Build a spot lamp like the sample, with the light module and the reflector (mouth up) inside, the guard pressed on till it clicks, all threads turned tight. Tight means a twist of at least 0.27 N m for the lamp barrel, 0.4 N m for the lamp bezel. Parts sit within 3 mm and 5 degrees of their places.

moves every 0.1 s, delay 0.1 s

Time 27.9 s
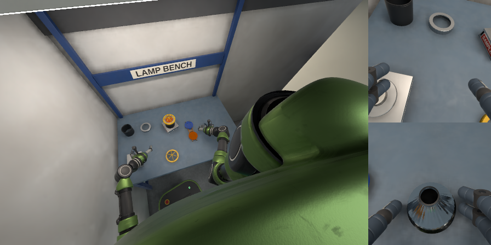C558 R545732384488572569598500518068t500457645i512542646m488542646e543657275 L429705324486569571592484535101t500560646i512441647m488441647e453655200

Rt500505500i500495500m500495500 L525484521519499452500
Rt500505500i500495500m500495500 L523484520517500454500
Rt500505500i500495500m500495500 L518488515514500461500
Rt500499500i500495500m500500501 L512491510511501469500
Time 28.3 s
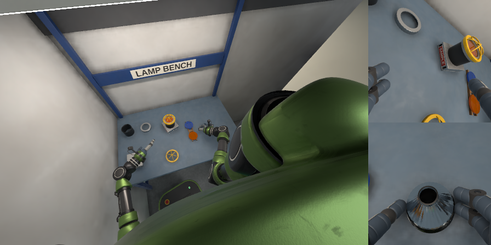C558 R545732384488572569598500518058t500462646i512537646m488538647e543657275 L438699331519551584568432526101t500560646i512441647m488441647e450656207

Rt500499500i500495500m500501500 L506495505507501481500
R501498499i500495500
R501490499t500504500i500499500m500498500
R499481498499500502500t500509498i500497499m500494499
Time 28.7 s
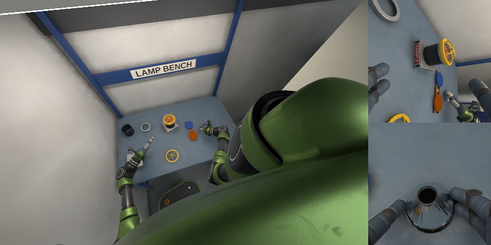C558 R545732384488572569598500518058t500461646i512533647m488539647e543657274 L441698333530539587551417520101t500560646i512441647m488441647e449656210

R489473493491503513500t500512498i500494499m500491499
R476471488481507524500t500511498i500492499m500490499
R459472481473510533500t500510499i500492499m500488499
R447476475468512535500m500487498
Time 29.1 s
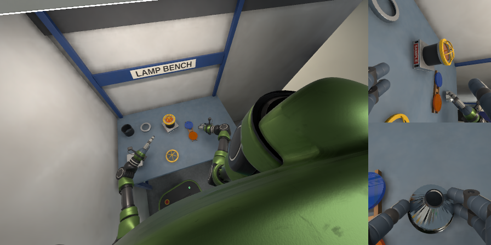C558 R540724381478577560598519511050t500466645i512530646m488537647e542657273 L441698333530539587551417520101t500560646i512441647m488441647e449656210

R438479470466512535500t500510498
R435482467465512533500t500511498
R433484466465512531500
R433486466464512528500
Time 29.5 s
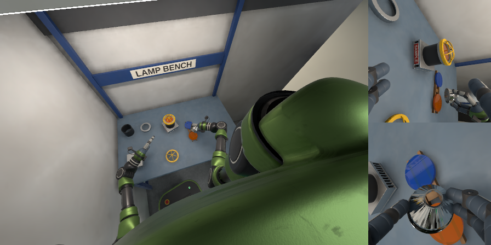C558 R518717371452582532581555482050t500466645i512529646m488537647e541657269 L441698333530539587551417520101t500560646i512441647m488441647e449656209

R433488466463511526500
R433488467462510525500
R432489467461509524500
R432490467459508522500
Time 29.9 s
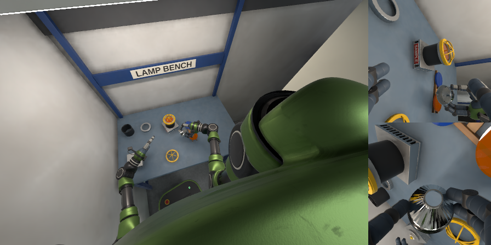C558 R494712359430571505558561446050t500466645i512529646m488537647e542657265 L441698333530539587551417520101t500560646i512441647m488441647e449656210

R433491467457507521500
R434492467456506520500
R439493470455504518500
R446495473457502516500
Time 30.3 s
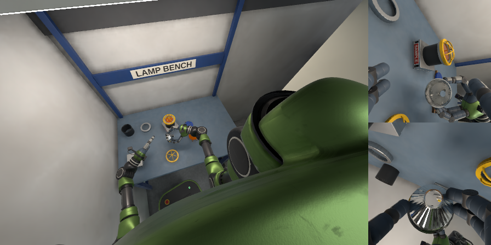C558 R470709348414547480540537416050t500466645i512529646m488537647e543657267 L441698333530539587551417520101t500560646i512441647m488441647e449656210

R460497481463501513500
R475499488471500510500
R489499494482500506500
R496499497
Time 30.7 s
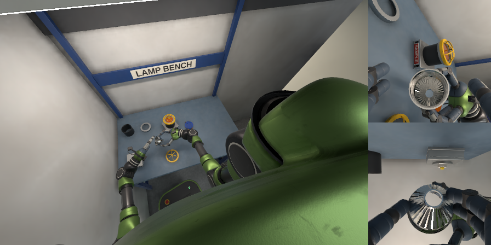C558 R456707341408521466536503407050t500466645i512529646m488537647e541657272 L441698333530539587551417520101t500560646i512441647m488441647e449656210

hold
hold
hold
hold
